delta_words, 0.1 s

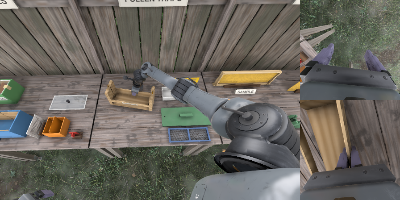R -117 834 559, -25 97 6, 17 -1 98, 12. L -466 717 -94, 0 100 0, -51 0 -86, 94. Head -59 59. Camera 889, 0 86 51, 100 0 0

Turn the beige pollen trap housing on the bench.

R left 11 down 6 near 19 tipnear 1 ccw 8 close 12 L away 1 E500500
